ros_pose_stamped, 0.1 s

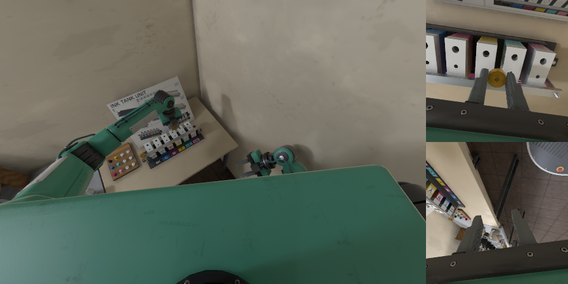R 316 -160 185, 4 67 -74, -82 -40 -41, 44. L 623 164 145, -1 0 -100, 44 -90 -1, 27. Base. Head -6 61. Camera 120 -7 827, 49 -5 -87, -11 -99 0
right_pose: {position: {x: 0.3158, y: -0.1598, z: 0.1848}, orientation: {x: -0.823, y: 0.438, z: 0.149, w: 0.328}}
right_gripper: {position: 0.0438}
left_pose: {position: {x: 0.6226, y: 0.1635, z: 0.1451}, orientation: {x: -0.974, y: -0.225, z: 0.004, w: 0.002}}
left_gripper: {position: 0.0267}
base: {forward: 0.0000, left: 0.0000, turn_left: 0.000}
head: {pan: -0.106, tilt: 1.058}

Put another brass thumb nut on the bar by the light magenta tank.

right_pose: {position: {x: 0.3158, y: -0.1601, z: 0.1849}, orientation: {x: -0.824, y: 0.438, z: 0.149, w: 0.327}}
left_pose: {position: {x: 0.6298, y: 0.1174, z: 0.1501}, orientation: {x: -0.915, y: -0.403, z: 0.000, w: 0.000}}
left_gripper: {position: 0.0000}
head: {pan: -0.104, tilt: 1.058}
